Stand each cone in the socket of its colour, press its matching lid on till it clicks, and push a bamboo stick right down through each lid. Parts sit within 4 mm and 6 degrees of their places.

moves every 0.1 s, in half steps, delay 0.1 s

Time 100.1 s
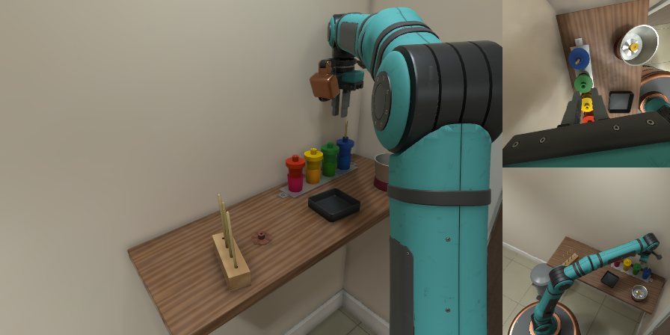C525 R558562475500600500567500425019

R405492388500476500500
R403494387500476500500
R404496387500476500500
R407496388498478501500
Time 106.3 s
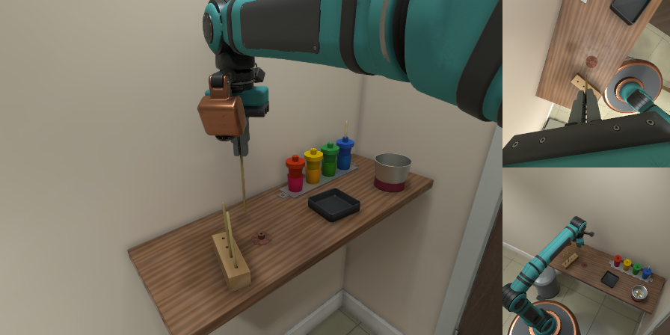C525 R490555397499600499596501472004

R593476608501526497500
R593476608501526497500
R593478609502528499500
R592476610502528499500
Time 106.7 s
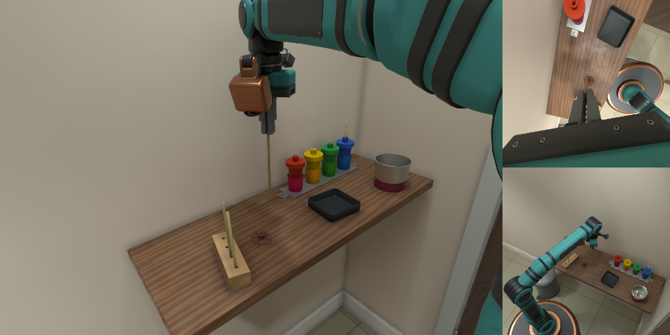C525 R505551415500600499591500458004

R592476611502528499500
R591476610502526499500
R590476609502526499500
R591476608502526499500
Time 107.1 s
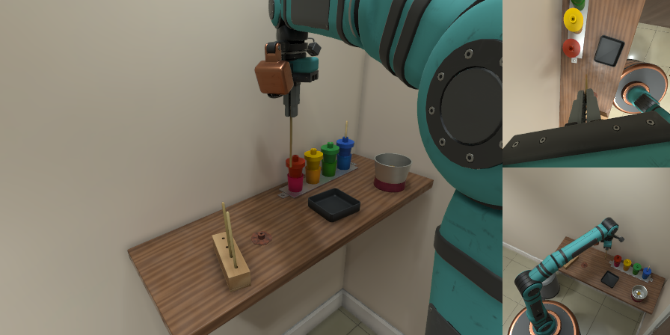C525 R520548434499600500583500445004

R590478608499526498500
R591480607499526498500
R590482607502526499500
R589486608501526499500
